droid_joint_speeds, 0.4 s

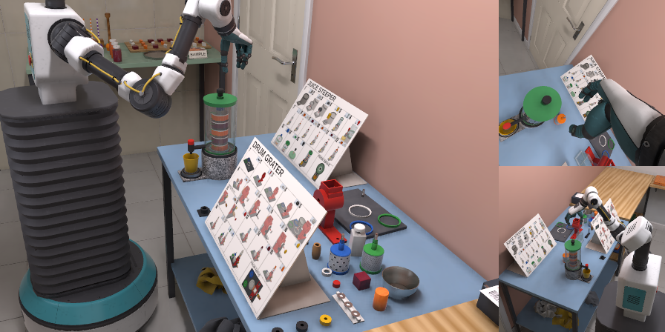R joints 50 56 109 77 -108 1, 468 -395 404, 0 0 -100, 89 45 0, 60, tips 15 9 124, 23 84 125, 6 84 125, -10 40 66, -21 39 59. Torso joints 331. Base. Camera -179 -1769 822, 41 79 -45, 89 -45 4

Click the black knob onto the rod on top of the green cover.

done
